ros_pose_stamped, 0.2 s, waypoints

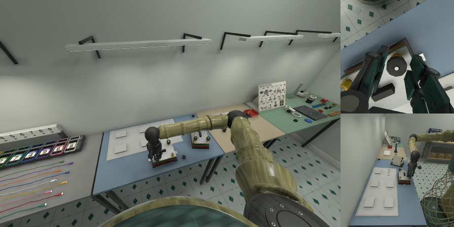R 551 -65 110, 0 1 -100, 72 69 0, 38. Base. Camera 131 -28 830, 73 -25 -64, -32 -95 0
pose: {position: {x: 0.5514, y: -0.0651, z: 0.1100}, orientation: {x: -0.394, y: -0.919, z: -0.002, w: 0.004}}
gripper: {position: 0.0383}
base: {forward: 0.0000, left: 0.0000, turn_left: 0.000}

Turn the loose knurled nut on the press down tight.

pose: {position: {x: 0.5515, y: -0.0655, z: 0.1107}, orientation: {x: -0.182, y: -0.983, z: -0.002, w: 0.000}}
